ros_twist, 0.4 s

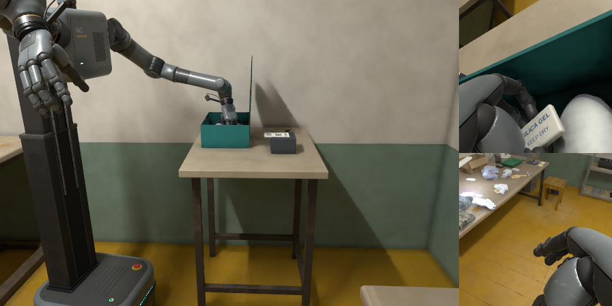R 485 -631 1214, 45 21 -87, 25 -96 -10, 96, tips 17 -13 122, 29 106 123, 6 107 125, -18 107 121. L 528 452 857, -8 18 -98, -56 81 20, 20, tips 17 -21 108, 26 -71 109, 6 -44 66, -13 -42 58. Base. Camera 941 -1246 1318, -22 93 -31, 97 23 -1

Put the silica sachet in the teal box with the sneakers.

right_twist: {linear: {x: 0.000, y: 0.000, z: 0.000}, angular: {x: 0.00, y: 0.00, z: 0.00}}
right_gripper: {position: 0.096}
right_thumb: {thumb_x: 0.000, thumb_y: 0.000, thumb_z: 0.000}
right_index: {index_x: 0.000, index_y: 0.000, index_z: 0.000}
right_middle: {middle_x: 0.000, middle_y: 0.000, middle_z: 0.000}
right_ring: {ring_x: 0.000, ring_y: 0.000, ring_z: 0.000}
left_twist: {linear: {x: 0.000, y: 0.000, z: 0.000}, angular: {x: 0.00, y: 0.00, z: 0.00}}
left_gripper: {position: 0.024}
left_thumb: {thumb_x: -0.004, thumb_y: 0.014, thumb_z: 0.003}
left_index: {index_x: 0.000, index_y: -0.011, index_z: 0.003}
left_middle: {middle_x: 0.000, middle_y: 0.000, middle_z: 0.000}
left_ring: {ring_x: 0.000, ring_y: 0.000, ring_z: 0.000}
cmd_vel: {linear: {x: 0.000, y: 0.000}, angular: {z: 0.000}}
